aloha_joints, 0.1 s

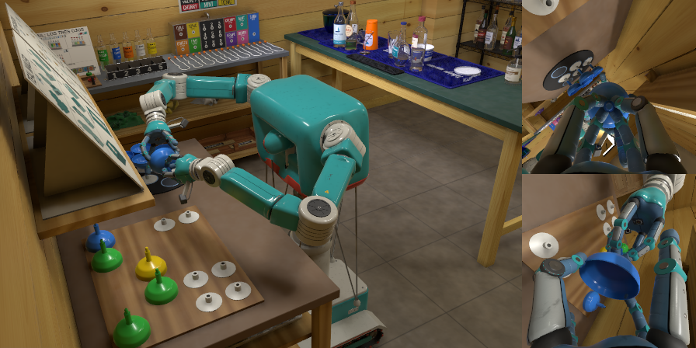R joints 90 50 -64 95 110 -42 40, 528 10 214, 19 82 -54, 88 9 46, 76, tips 0 -48 123, 86 0 117, 0 42 123, -89 0 115. L joints 64 59 -45 113 -89 30 86, 521 64 208, 39 -88 -27, 91 41 -2, 10, tips 0 13 123, 13 0 123, 0 -10 123, -10 0 123. Torso joints 319. Base. Camera 796 1289 871, -37 -79 -49, -89 45 -5
[1.123, 1.026, -0.781, 1.966, -1.562, 0.529, 1.498, 0.08, 0.000, 0.013, 0.123, 0.013, 0.000, 0.123, 0.000, -0.010, 0.123, -0.010, 0.000, 0.123, 1.571, 0.867, -1.113, 1.666, 1.925, -0.740, 0.701, 0.60, 0.000, -0.048, 0.123, 0.086, 0.000, 0.117, 0.000, 0.042, 0.123, -0.089, 0.000, 0.115, 0.319, 0.000, 0.000, 0.000]

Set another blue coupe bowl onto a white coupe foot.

[1.123, 1.026, -0.781, 1.967, -1.563, 0.528, 1.499, 0.00, 0.001, 0.004, 0.118, -0.001, 0.002, 0.116, 0.002, -0.001, 0.118, -0.003, 0.002, 0.119, 1.571, 0.867, -1.113, 1.667, 1.925, -0.740, 0.701, 0.48, 0.000, -0.039, 0.122, 0.084, 0.000, 0.118, 0.000, 0.027, 0.120, -0.083, 0.000, 0.118, 0.319, 0.000, 0.000, 0.000]
